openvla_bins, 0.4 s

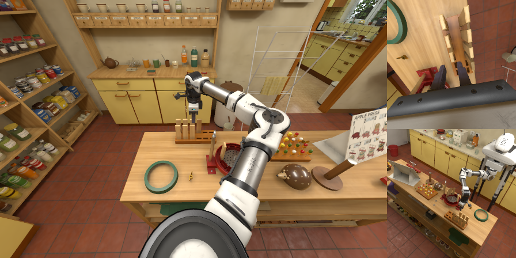R 0 -56 731, 0 72 69, 1 -69 72, 27. Base. Head 0 44. Camera 665, 0 -72 -69

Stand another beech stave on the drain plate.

125 137 139 128 127 126 62 128 128 128 128 128
